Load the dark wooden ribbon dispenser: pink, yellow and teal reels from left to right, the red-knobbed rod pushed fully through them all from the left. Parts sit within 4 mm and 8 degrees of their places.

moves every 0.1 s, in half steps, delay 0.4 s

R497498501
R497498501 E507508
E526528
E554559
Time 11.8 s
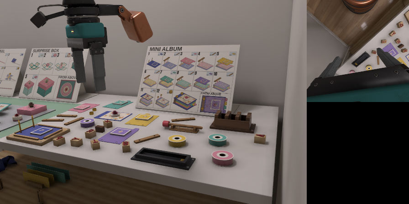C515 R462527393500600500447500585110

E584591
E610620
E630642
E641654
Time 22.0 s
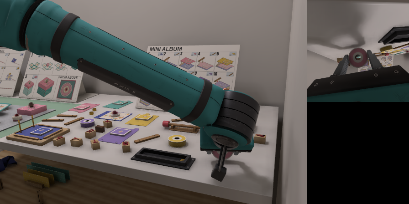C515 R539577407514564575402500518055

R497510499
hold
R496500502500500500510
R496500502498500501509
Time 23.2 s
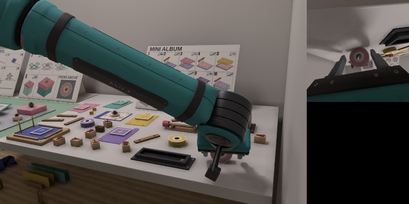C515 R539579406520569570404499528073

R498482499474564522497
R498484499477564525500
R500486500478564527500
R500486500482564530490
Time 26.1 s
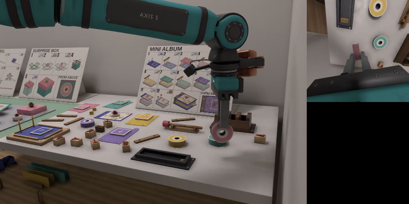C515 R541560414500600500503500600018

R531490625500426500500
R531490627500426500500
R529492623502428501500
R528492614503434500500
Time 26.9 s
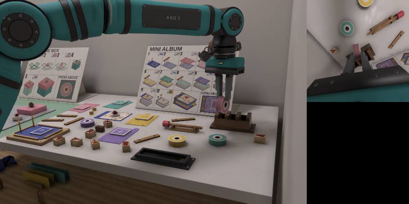C515 R553555457500600499424500565018

hold
hold
R497498499
hold
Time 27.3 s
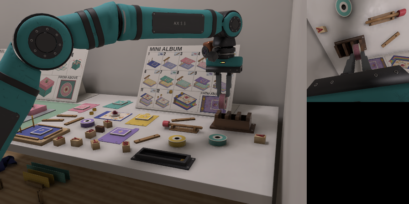C515 R556558470500600500410500544018

hold
hold
hold
hold
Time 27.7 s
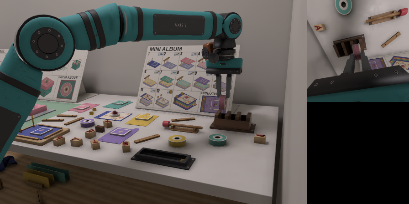C515 R556558471500600500410500543018

R496500497499500498500
R497506495498502496500
R497514495497502495500
R497524495
R496540497
R497552499
R498552501
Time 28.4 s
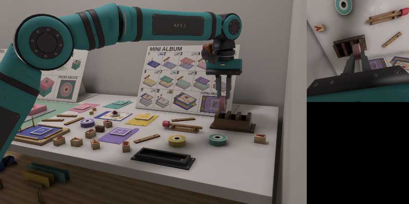C515 R556559470501600499410501543018

R498540501
R497522499
hold
hold
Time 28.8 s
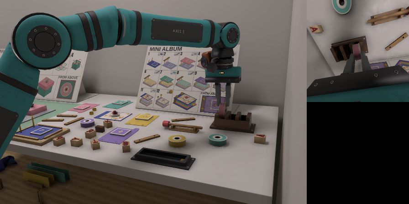C515 R556567470502600498410503544018

hold
R500500500500500500510
R500500500500500500504
hold
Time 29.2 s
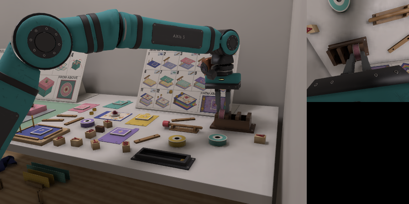C515 R556571470502600499410503544018

R497496499
R497490499
R496470497
R490448494498496501509
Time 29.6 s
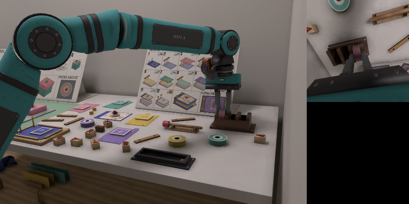C515 R556571470502600499410503544022

R466448477487486502500
R436466459474472502517
R408488442462460502500
R395498432454452502510
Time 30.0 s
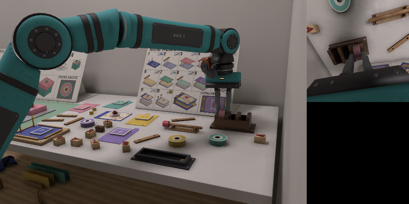C515 R556569470502600499410503544022

R390504425450450506500
R388506425449448506511
R387506424448448506500
R387506424449448503508
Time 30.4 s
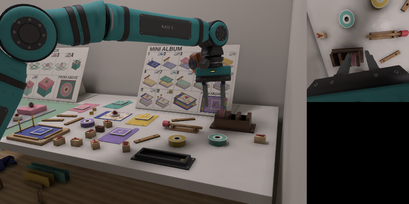C515 R545564463503599483404507526051

R396514430452452504500
R409526434458458505500
R441542452471470504500
R471548468482482502500
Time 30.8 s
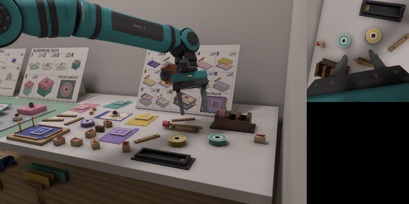C515 R526565450510590457401508493071

R492538484
R499520492
R498504496499500502500
hold
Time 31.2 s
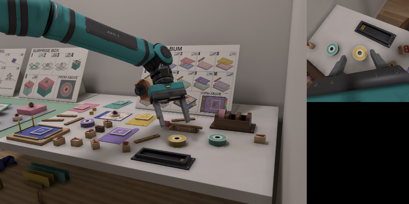C515 R512571439521578441405501469071

hold
hold
hold
hold
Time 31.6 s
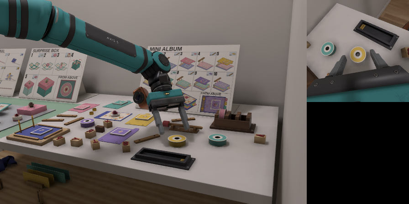C515 R512574438522576439406500467071

hold
R500498497
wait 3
R503512492500500500497
R506528485500500500494
R509540480
R508538481
R504524488
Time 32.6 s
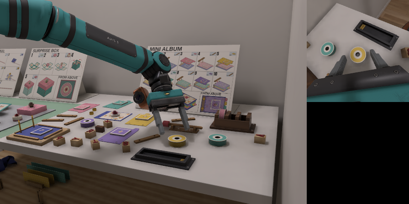C515 R512575438521577439406500467071

R502510494
hold
R500498497501500498486
R498498499
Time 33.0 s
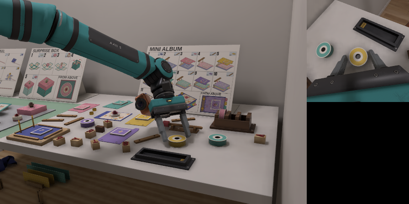C515 R513581435521576439406500467065

hold
hold
hold
R498498499500500500496
